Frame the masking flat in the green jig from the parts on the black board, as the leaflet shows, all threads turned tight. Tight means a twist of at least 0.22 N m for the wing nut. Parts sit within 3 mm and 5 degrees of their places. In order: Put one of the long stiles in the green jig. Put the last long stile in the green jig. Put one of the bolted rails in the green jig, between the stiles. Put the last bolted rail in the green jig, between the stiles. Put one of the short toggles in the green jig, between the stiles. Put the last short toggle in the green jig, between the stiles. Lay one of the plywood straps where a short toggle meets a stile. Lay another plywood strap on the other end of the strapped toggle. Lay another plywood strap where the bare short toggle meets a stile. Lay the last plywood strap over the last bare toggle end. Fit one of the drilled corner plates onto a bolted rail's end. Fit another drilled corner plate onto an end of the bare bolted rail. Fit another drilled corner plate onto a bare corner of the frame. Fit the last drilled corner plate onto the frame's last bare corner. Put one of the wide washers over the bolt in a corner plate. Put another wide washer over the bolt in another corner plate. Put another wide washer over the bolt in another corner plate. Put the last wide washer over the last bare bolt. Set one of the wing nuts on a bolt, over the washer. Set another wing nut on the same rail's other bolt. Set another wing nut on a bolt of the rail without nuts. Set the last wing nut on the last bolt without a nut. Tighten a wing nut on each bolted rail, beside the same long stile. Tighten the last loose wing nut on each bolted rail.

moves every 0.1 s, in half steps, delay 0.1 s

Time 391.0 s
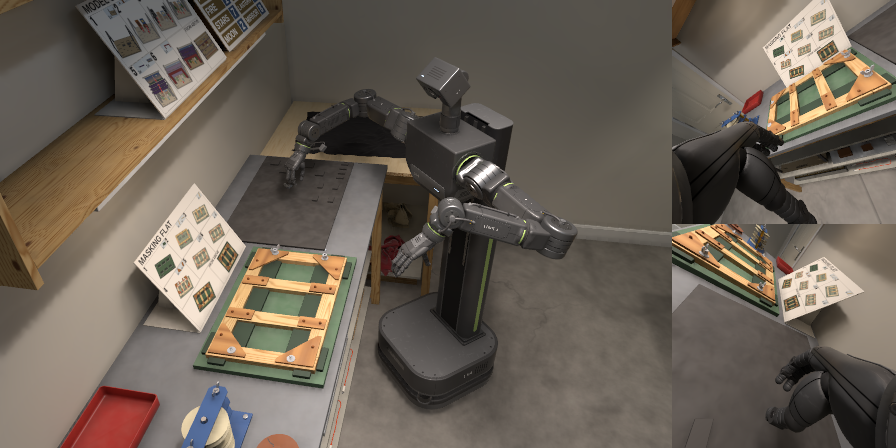C537 R451782705501600501436501423028t512519605i520560605m505559606r492534555l482533550e523732768 L545753538500600500597500523081t513510603i518411604m503410605r489410602l476412586e640728537

R460500641500442502500
R462508639500442500500
R466526620500450500500
R475556589500462502500
R485576554502476502500
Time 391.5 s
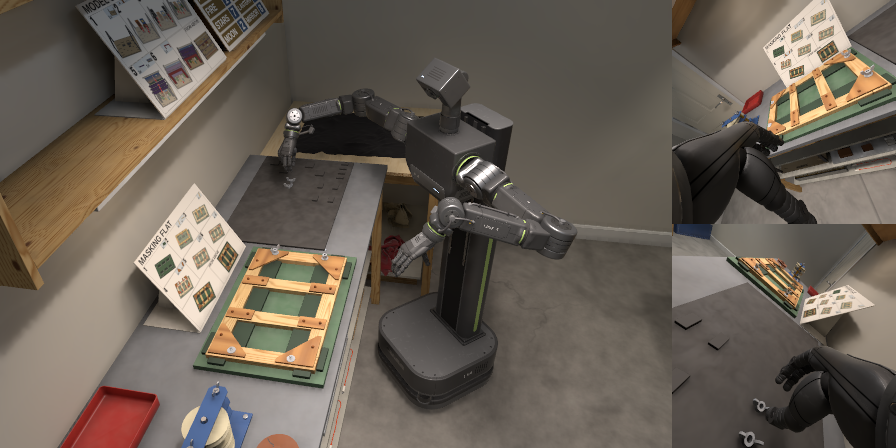C537 R443784733501600500470500405028t512519605i520560605m505559606r492534555l482533550e519730766 L544753538500600500597500523081t513510603i518411604m503410605r489410602l476412586e639729537

R495574527
R499552510
R502528502
hold
hold
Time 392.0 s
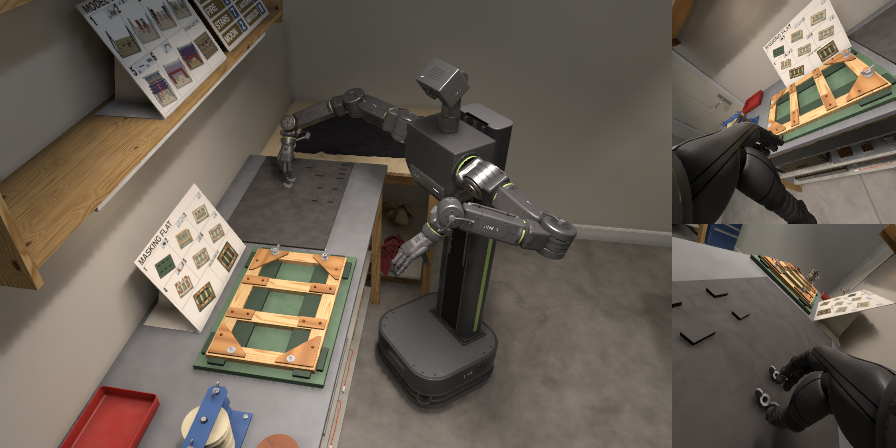C537 R440796740500600500480500402028t512519605i520560605m505559606r492534555l482533550e512729762 L544753538500600500597500523081t513510603i518411604m503410605r489410602l476412586e639729537

hold
hold
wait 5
R502516498
R504532498
R504542498498500500500
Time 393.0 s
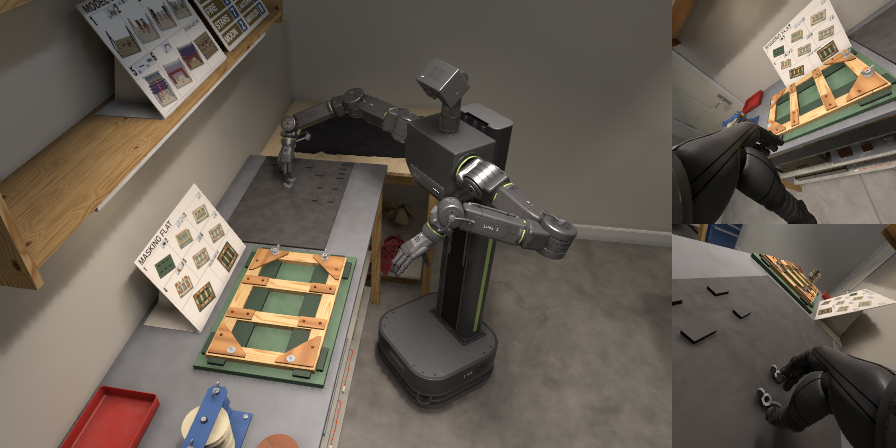C537 R441797740500600500480500402028t512519605i520560605m505559606r492534555l482533550e512729761 L544753538500600500597500523081t513510603i518411604m503410605r489410602l476412586e639729537

R504538500
R502526500
hold
hold
hold
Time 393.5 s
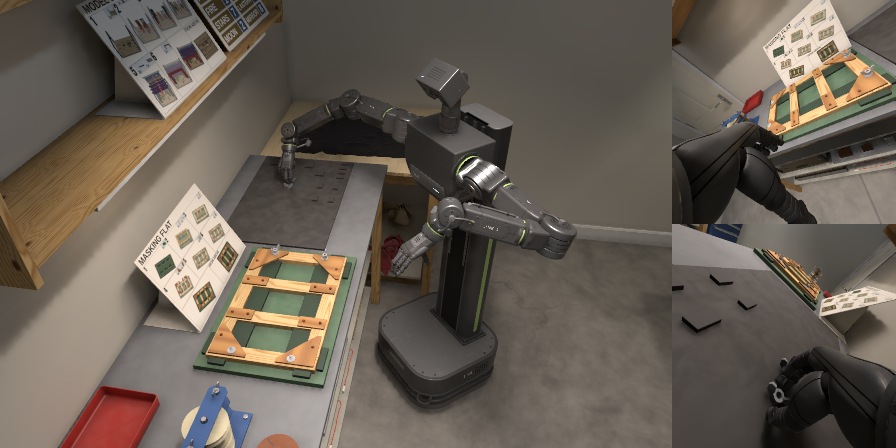C537 R441804740500600499480500402028t512519605i520560605m505559606r492534555l482533550e509729759 L544753538500600500597500523081t513510603i518411604m503410605r489410602l476412586e639729537

hold
Rt501504500i500497500m500497500
Rt501506500i500495500m500494500
Ri500495500
Rt500506500i500494500m500494500
Rt500506500i500494500m500494500
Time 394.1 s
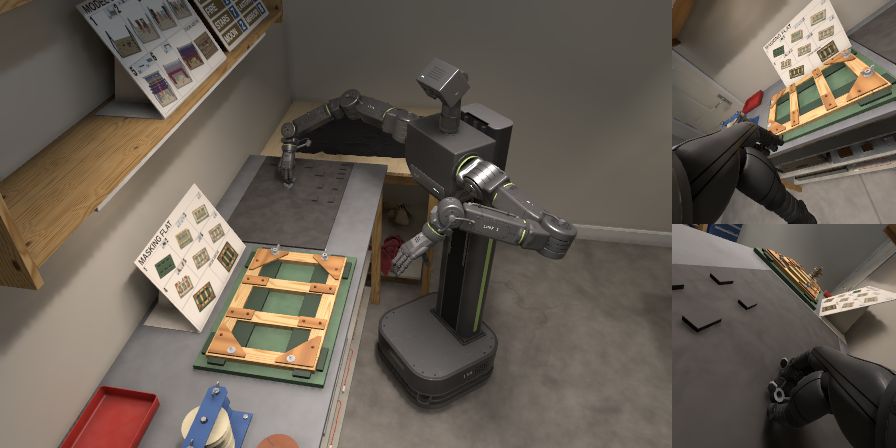C537 R441804740500600500480500402019t513523605i520555605m505554606r492534555l482533550e509729759 L544753538500600500597500523081t513510603i518411604m503410605r489410602l476412586e639729537

Rt500506500i500494500m500494500
Rt500506500i500494500m500494500
Rt500502499i500494499
Rt500508498i499497499m500497498
Rt501514495i498496498m500496497r500500498l500500498
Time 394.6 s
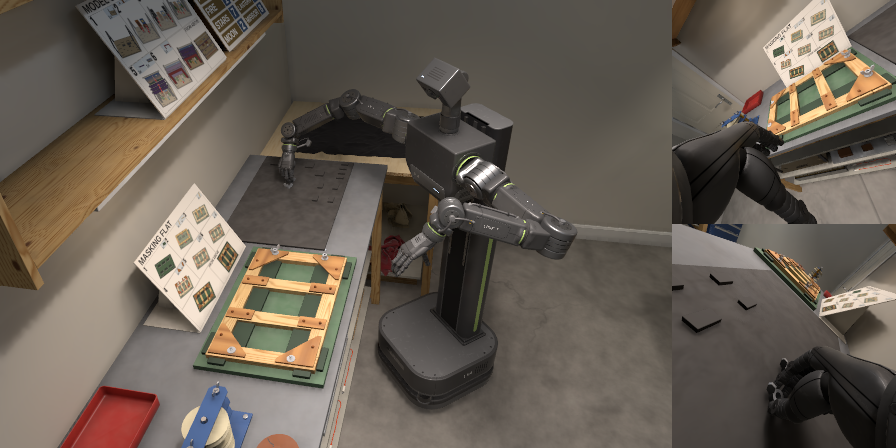C537 R441804740500600500480500402010t513526605i521548606m505548606r492534555l482533550e509729759 L545753538500600500597500523081t513510603i518411604m503410605r489410602l476412586e639729537

Rt502519493i498494497m500494496
Rr500500497l501500498
Rt501511497i499494498m500496498l501501498
Rt501510497i498493498r500500498
R502498500r500500498l500500498
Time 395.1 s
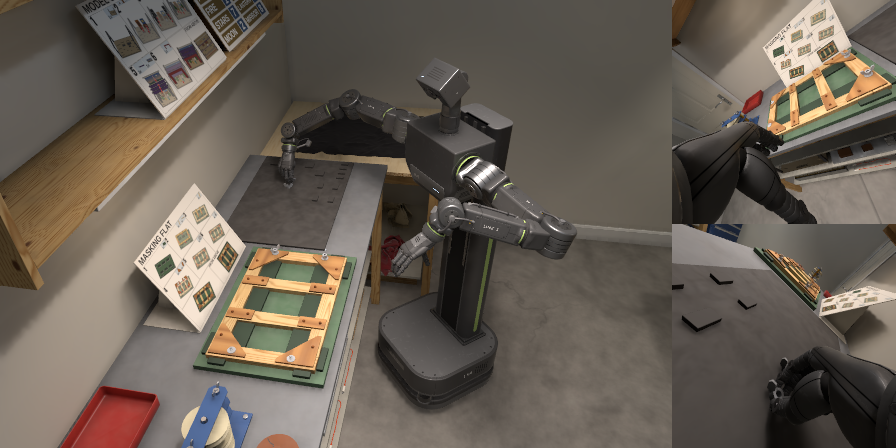C537 R441804740500600500480500402008t512529604i520550606m505548605r492534552l483533547e509729759 L544753538500600500597500523081t513510603i518411604m503410605r489410602l476412586e639729537

R502488500r500500498l500500498
R502472500
R502444500r500500498l500500498
R502416496
R498398478500496500500
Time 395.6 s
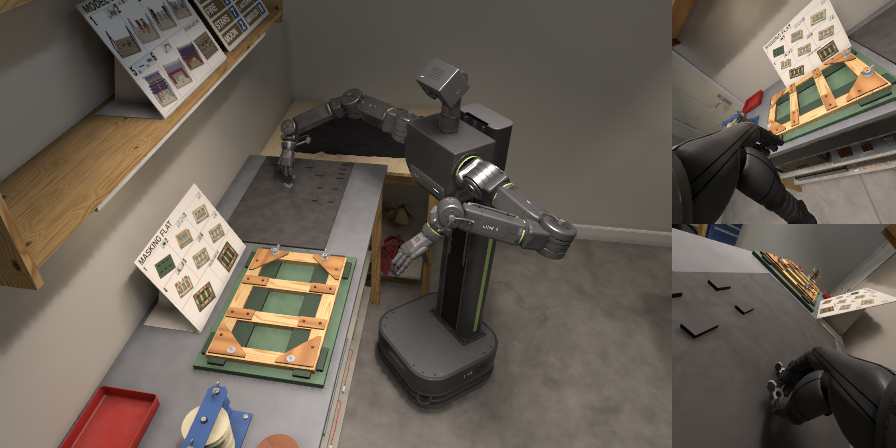C537 R441799740500600500480500402008t512528604i520550606m505548605r492534550l482533545e511729761 L544753538500600500597500523081t513510603i518411604m503410605r489410602l476412586e639729537

R491394455500490500500t502512496i499492497m500495498r500501498l500501499
R482416421500482500500t502514496
R473442394500478500500t502515495i499491496m500494497
R468468377500474500500t502513496i499492497m500495498r499501499l500501499
R467482369500474500500t501510497i499493498m499496498
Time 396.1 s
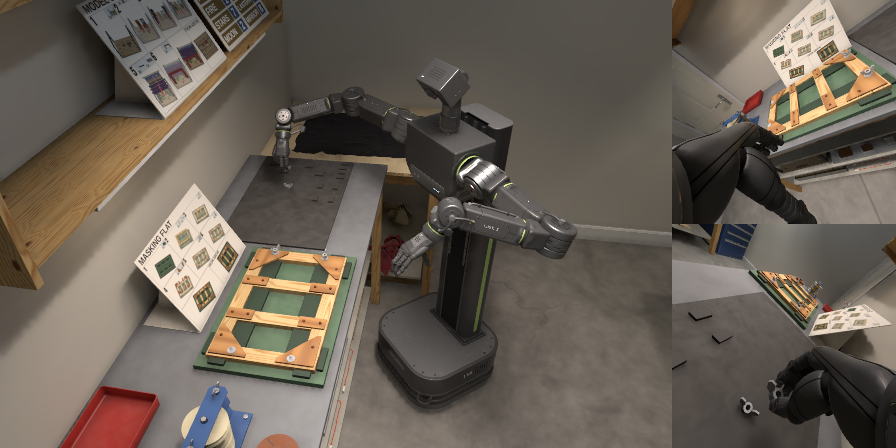C537 R437782727500600500489500401008t513529605i521550605m506548605r492535548l482534543e510726760 L544753538500600500597500523081t513510603i518411604m503410605r489410602l476412586e639728537

R469490368500472500500
R471492374500474500500t502510497i498493498r500501500
R475494396498478500500t502512496i498492497
R482496421498484500500t503513495i497491496m500496498
R491496453t503515495m500495498
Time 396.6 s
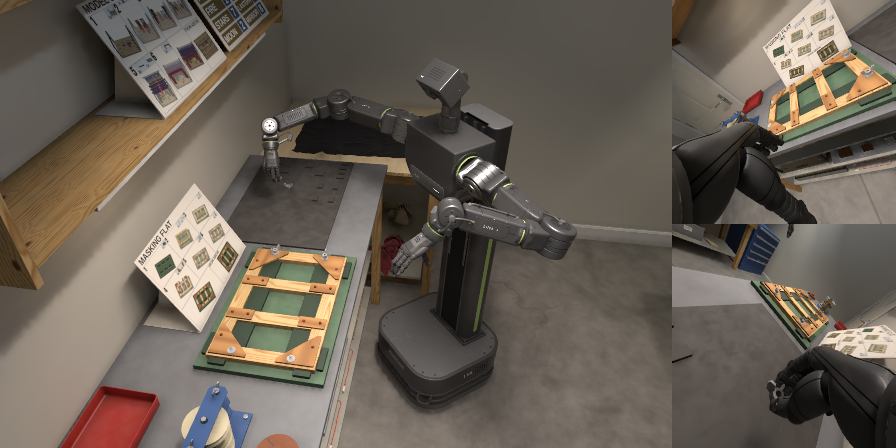C537 R430780702500600500507500400007t512529604i521550606m504547605r491536547l482535543e496723746 L544753538500600500597500523081t513510603i518411604m503410605r489410602l476412586e639729537

Ri498490496
R501496494500498502500t502509497i499492497m501498499
R502498500t501509497
hold
hold
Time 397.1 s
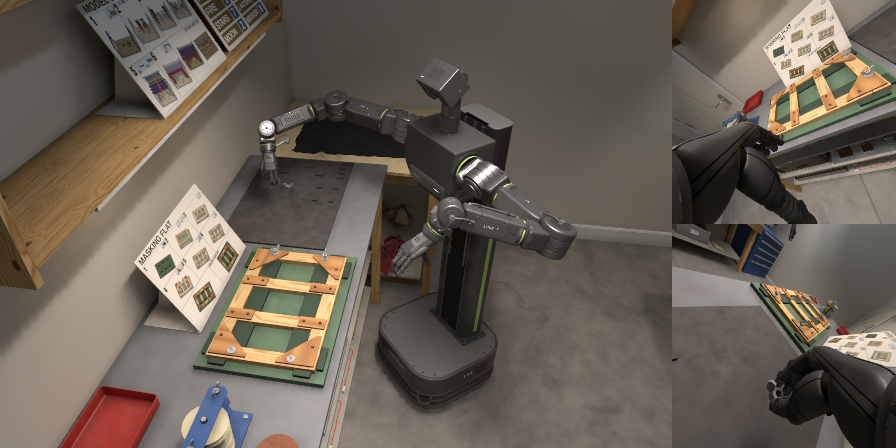C537 R429780698500600500510500401008t513529604i521550605m505547605r491536547l482535543e493723742 L545753538500600500597500523081t513510603i518411604m503410605r489410602l476412586e640729537

B502501502
B508505508
B517511517
B526517527
B534523535
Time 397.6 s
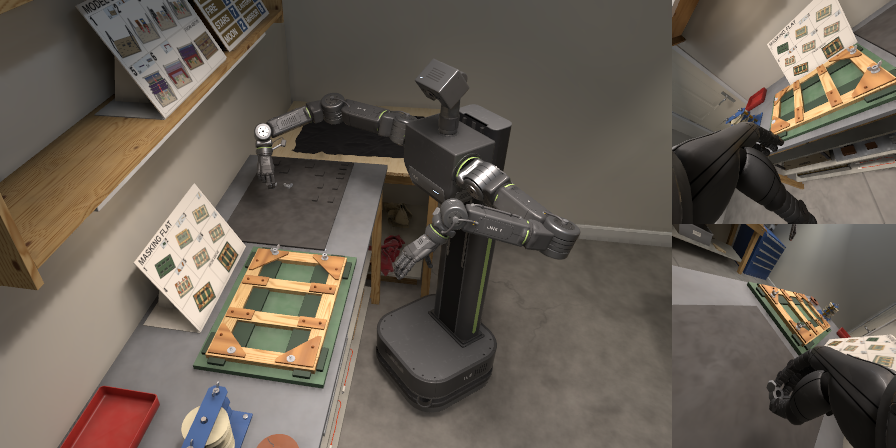C537 R426780688500600499514499401008t512529604i521550605m505547605r491536547l482535543e489723736 L546752533500600499596500526081t513510603i518411604m503410605r489410602l476412586e640728534

B541528543
B547532549
B551535554
Rt503510497 B554537557
B556539559
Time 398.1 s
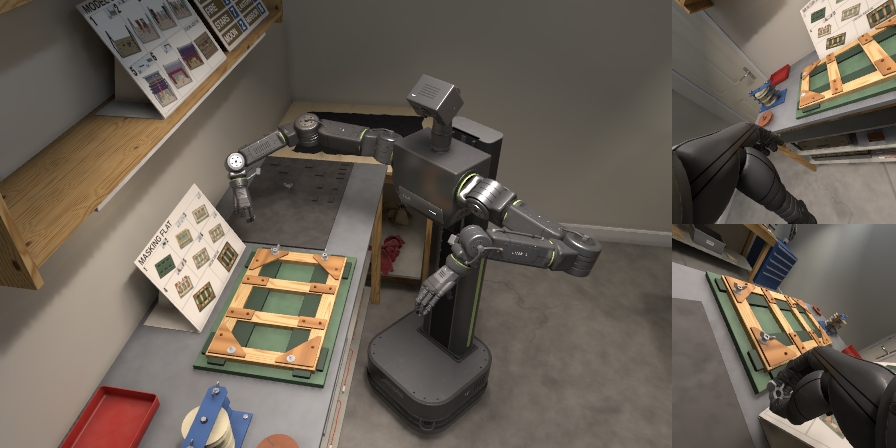C537 R411780631500600500531500405008t512529604i521550605m505547605r491536547l482535543e467723693 L557753499500600500590500543081t513510603i518411604m503410605r489410602l476412586e649729518

B557539560
B556539559
B553537556
B549534551
B543529545
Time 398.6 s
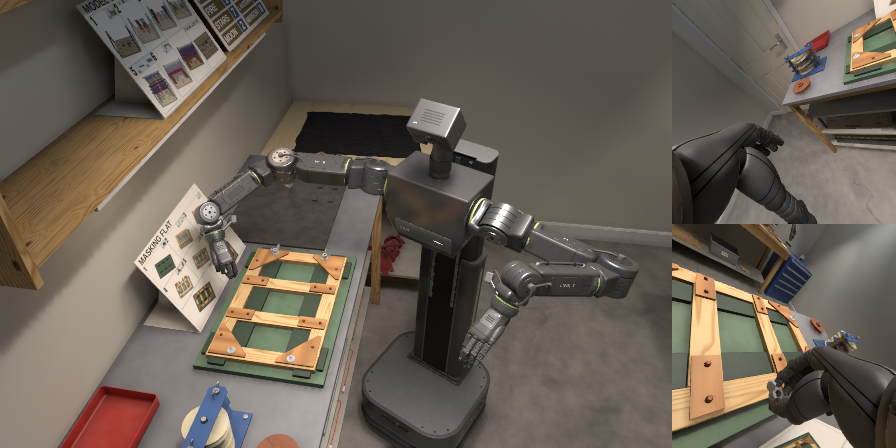C537 R408780559500600500550500414008t513529604i521550605m505547605r491536547l482535543e449723632 L578753460500600500579500561081t513510603i518411604m503410605r489410602l476412586e665729500

B537525539
B530520531
B522514522
B512508513
hold
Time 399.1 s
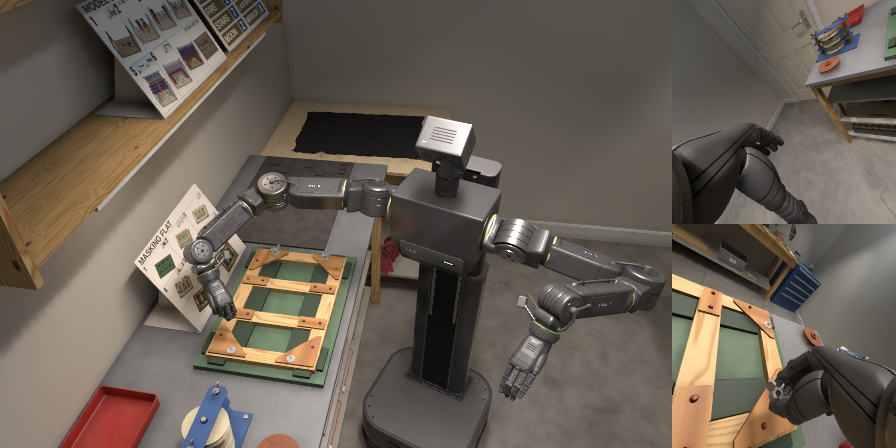C537 R413780519500600500560500420008t513529604i521550605m505547605r491536547l482535543e445723593 L594753442500600500571500570081t513510603i518411604m503410605r489410602l476412586e676729491

hold
hold
hold
hold
hold
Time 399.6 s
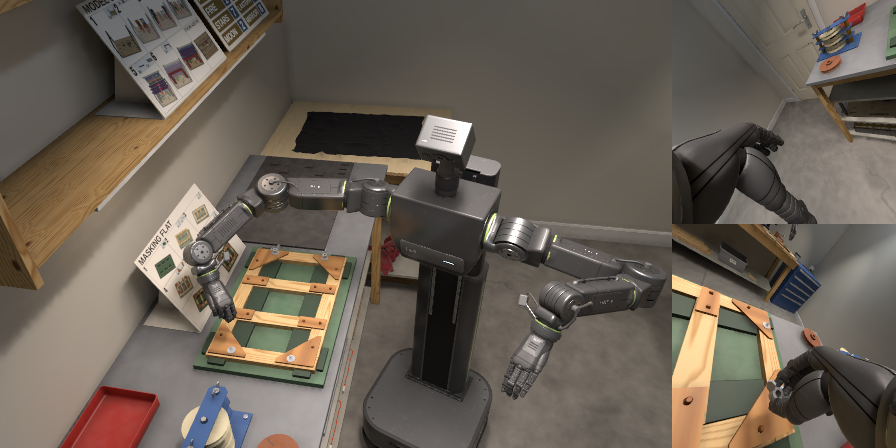C537 R413780519500600500561500420008t513529604i521550605m505547605r491536547l482535543e445723590 L594753442500600500571500570081t513510603i518411604m503410605r489410602l476412586e676729490

hold
Rt501510497i497491497m500499500
hold
hold
hold
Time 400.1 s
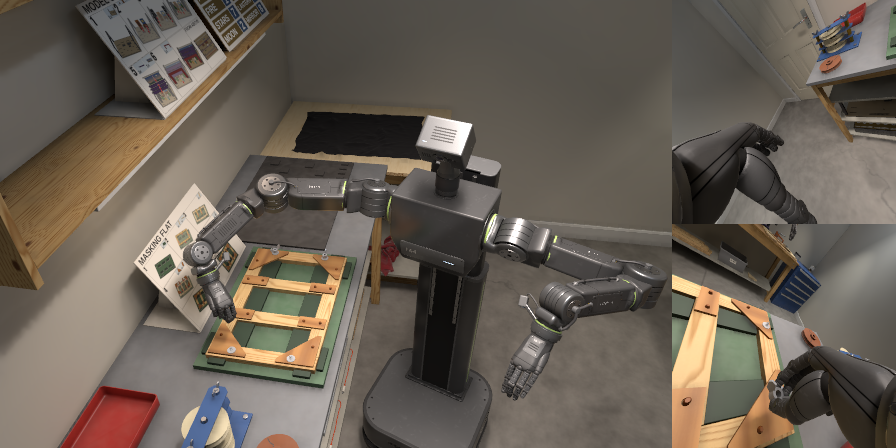C537 R413780519500600500561500420008t513529604i520550605m505548605r491536547l482535543e445723590 L594753442500600500571500570081t513510603i518411604m503410605r489410602l476412586e676729490

R503498488500498500500
R505498473500494500500
R511498449500488500500
R513502430500484500500
R513516428500486500500
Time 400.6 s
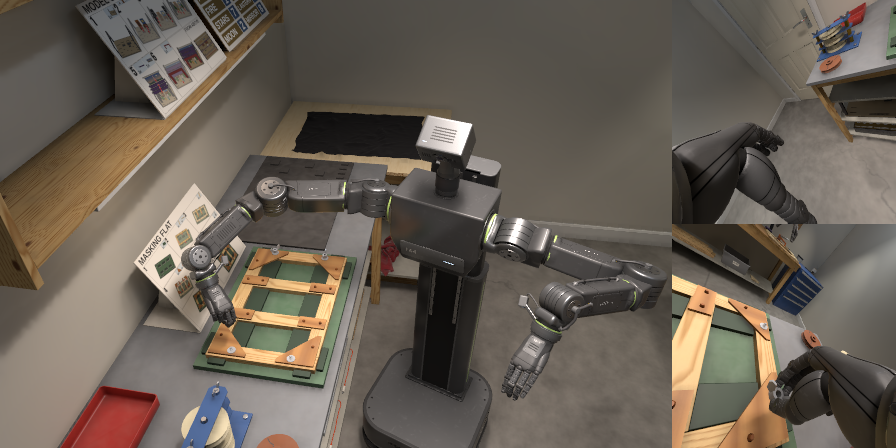C537 R414780514500600500564500423008t513529604i520550605m505548605r491536547l482535543e445723586 L594753442500600500571500570081t513510603i518411604m503410605r489410602l476412586e676729490

R510530441500488500500
R508536463t502512496i498490496m499497498
R504532483t502514495i498489496m499496498
Rt502512496i499490496m500497499
Rt502510497i499491497m500499500
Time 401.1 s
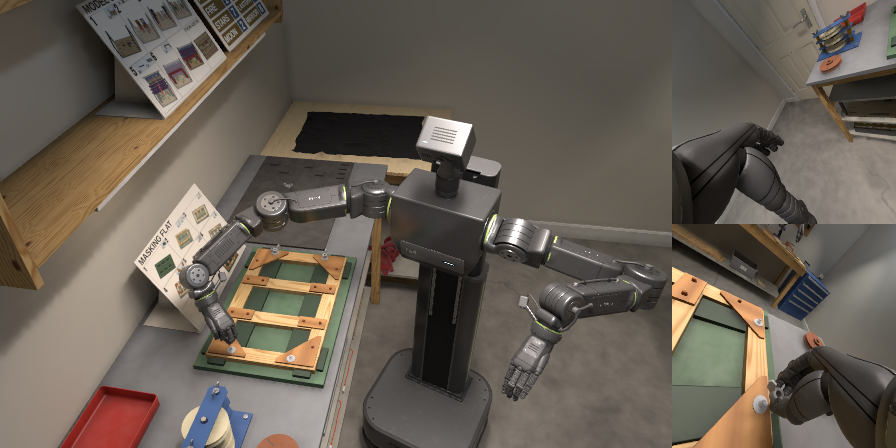C537 R415786504500600500569500427007t513529604i520550605m505547604r491536547l482535543e446726572 L594753442500600500571500570081t513510603i518411604m503410605r489410602l476412586e676729490

hold
R502500502
hold
hold
hold
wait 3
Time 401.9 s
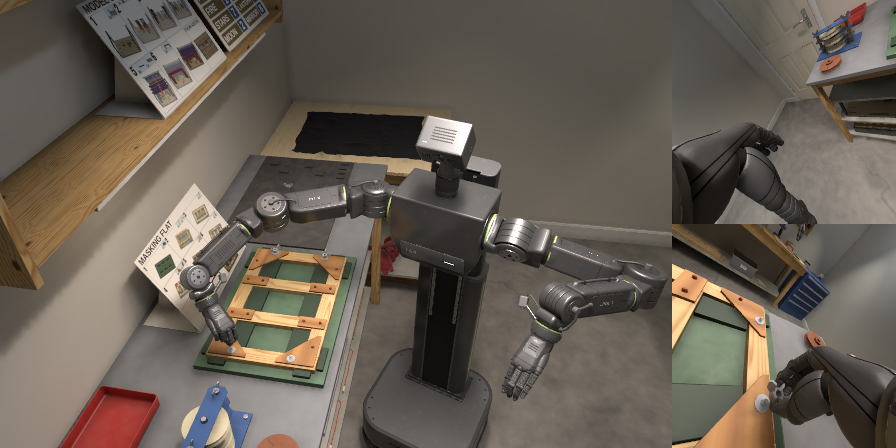C537 R415787504500600500569500427008t513529604i521550605m505548605r491536547l482535543e446727572 L594753442500600500571500570081t513510603i518411604m503410605r489410602l476412586e677729490

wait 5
R500500502
R500504500500500502500
R500508498
R500512498
R502512500
R502514502
R502512502
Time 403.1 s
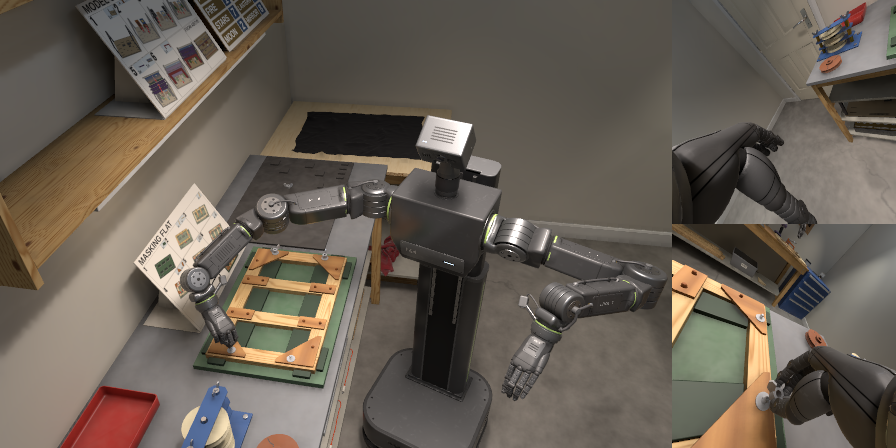C537 R415788503499600500569501427008t513529604i521550605m505548605r491536547l482535543e446728571 L594753442500600500571500570081t513510603i518411604m503410605r489410602l476412586e676729490

R500514502
R500514502
R502514502
R502514502
R502512502
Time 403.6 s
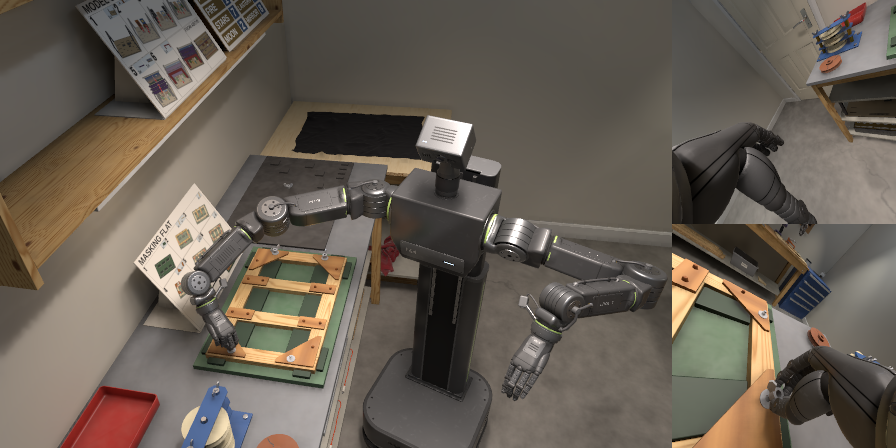C537 R415792503499600500569501427008t513529604i521550605m505548605r491536547l482535543e446730570 L594753442500600500571500570081t513510603i518411604m503410605r489410602l476412586e677729490

R502512502
R500510502
hold
hold
hold
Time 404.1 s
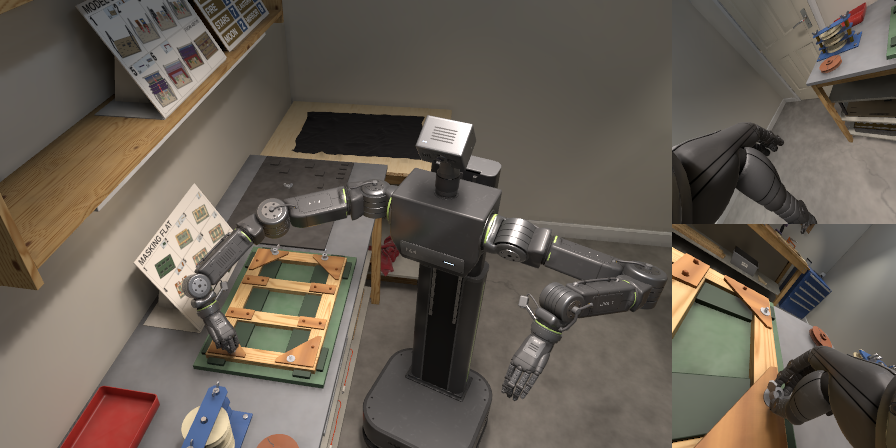C537 R415794503499600500569500427008t513529604i521550605m505547605r491536547l482535543e446731570 L594753442500600500571500570081t513510603i518411604m503410605r489410602l476412586e677729490

Rt503512496i497490496m500498499
Rt503513496i497489496m500497499
R502500504500512500500t503514496
R503500506500536500500
R501498506500570500500
R501500508500608502500t504514495
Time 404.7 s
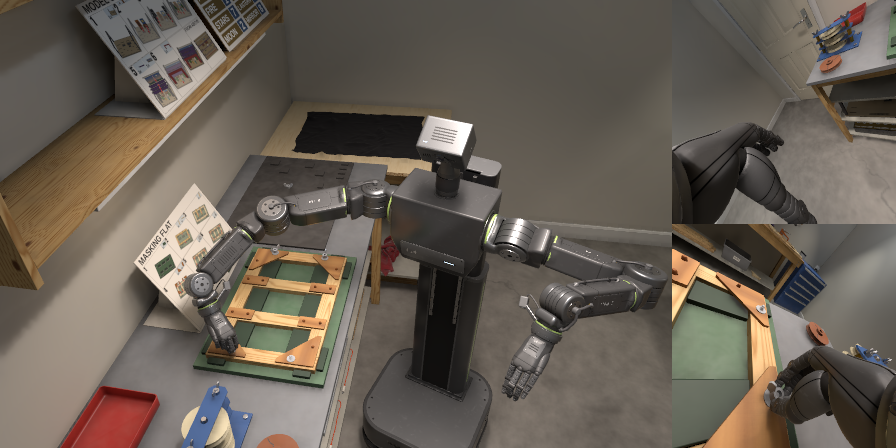C537 R415794504499600501560501420007t512529604i520550605m505547605r491536547l482535543e446730572 L595753442500600500571500570081t513510603i518411604m503410605r489410602l476412586e676729490

R501498508498624502500e494458599 Le500498498
R503498506496622500500e499452572
R504500504494610499500
R504500504496600498500t504512496m500495498e502466522
R506500503496598500500e502486516
